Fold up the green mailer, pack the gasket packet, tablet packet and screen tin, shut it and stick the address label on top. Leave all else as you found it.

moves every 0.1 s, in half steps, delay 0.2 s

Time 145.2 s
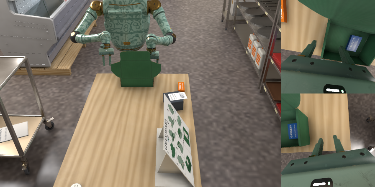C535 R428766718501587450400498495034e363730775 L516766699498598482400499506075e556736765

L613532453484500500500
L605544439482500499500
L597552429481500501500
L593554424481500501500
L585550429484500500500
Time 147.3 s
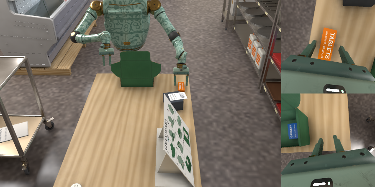C535 R428766718501587450400498495034e363730775 L565790673497591458400500508075e562734768

hold
hold
L500498500500500500460
L502498501500500500460
L500498500499500502473
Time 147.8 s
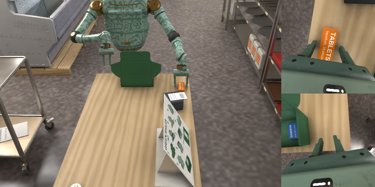C535 R428766718501587450400498495034e363730775 L565792673497591458400500508074e561735768

hold
L499492502
L499460502
L502432501
L501446503
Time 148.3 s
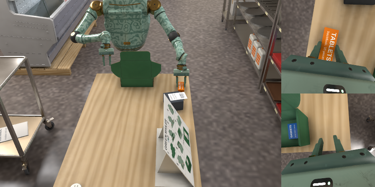C535 R428766718501587450400498495034e363730775 L565790673496591458400499508043e561735768

hold
hold
hold
L458482529
L416466557
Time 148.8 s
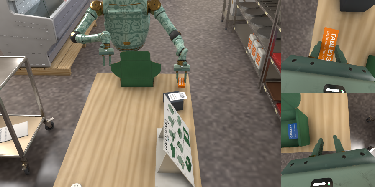C535 R428766718501587450400498495034e363730775 L565782673496591458400499508043e564733769

L400464572
L399464571500500500500
L400466569502498501500
L400466569
L394470563
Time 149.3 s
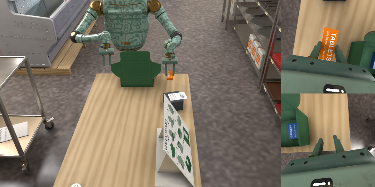C535 R428766718501587450400498495034e363730775 L543773688497590457400500508043e567740778

L387474550
L381480530
L375488513500498500500
L374494501500498500500
L383496494
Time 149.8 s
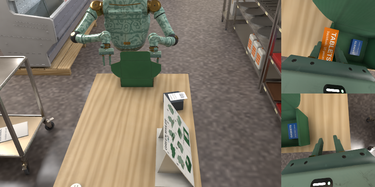C535 R428766718501587450400498495034e363730775 L513767701497591458400500507043e559745777

L426498496
hold
hold
hold
hold
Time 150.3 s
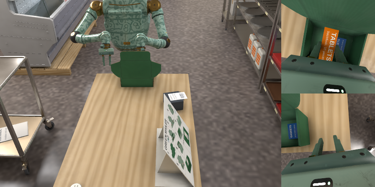C535 R428766718501587450400498495034e363730775 L494766700497591458400500506043e542746769

hold
R499498502
hold
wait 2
L501540491
L500580484
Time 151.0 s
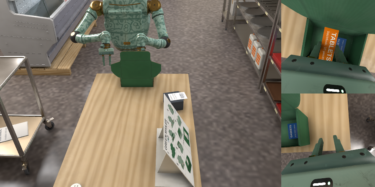C535 R428766718501587450400498495034e362730775 L494766700497591458400500506043e543746769

L501598487
L501594494
R499500502 L501568498
L501540503
L501516503
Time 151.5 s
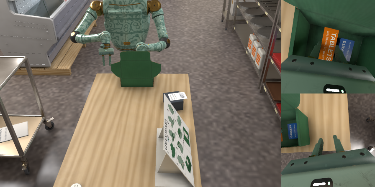C535 R428766718501587450400498495034e362730775 L494785697498591458400500506043e543749773

L499504502500500500511
hold
hold
hold
hold
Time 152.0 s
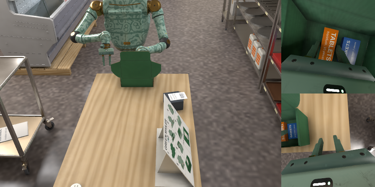C535 R428766718501587450400498495034e362730775 L494791697497591458400500506054e543750774

hold
hold
hold
L502498501
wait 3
R442504492501516498540 L501452505
R383508483504532498540 L501404510
R357510479504536498540e432472546 L498386511
R359512480504538498519e440470544 L504388509e498478471
R362512479503538499500 L530390504493498500500
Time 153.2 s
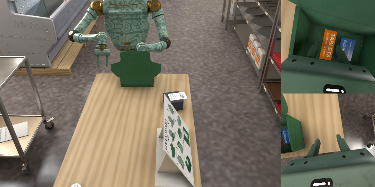C535 R415767716496587451400499507070e356728780 L494781698497591458400500506054e543749773

R362512479503538499500 L557390498484496500500
R362510482503538499500 L567392500479494500500
R362510482503538499500 L570392499479494500500
R360510481503538499500 L570394499479496500500
R362510482504538498500 L571392497479496500500
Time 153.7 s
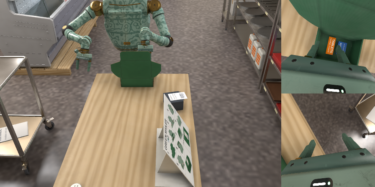C535 R377771710482589458409500541089e343721790 L504751699498586448400500504054e549743769

R362510482504538498500 L572392500479494500500
R372510481503534499500 L570392499478494501500
R423506490500520500500 L570392499477496500500e541458496
R476500498499508502500 L564400501479496500500e534462497
L541438501e520474498
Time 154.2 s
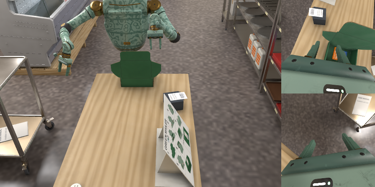C535 R340774705471591470429500570089e341718792 L523722699500574432400500499054e563733768

R503498499 L516478500496498500500
hold
L497500501
hold
hold
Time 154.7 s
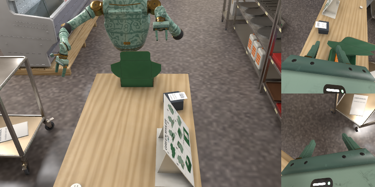C535 R336774705469591471431500573089e341718792 L532709698502567426400500497054e568728767

hold
hold
R503498499
hold
hold
hold
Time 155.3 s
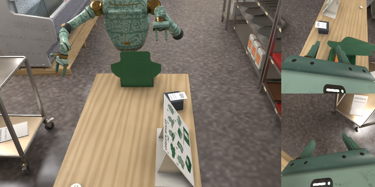C535 R337774704469591471431500572089e341718792 L532708698502567426400500497054e568727767

B500499501
B500496504
B500491509
L499498502 B500485515
B501480520
B501476524
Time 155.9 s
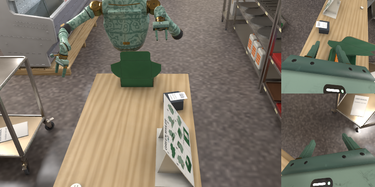C535 R337774702470591470430500571089e340718790 L532709700503567426400500495054e567727769

B501472528
B502467533
B503463538
B503459542
B503455545
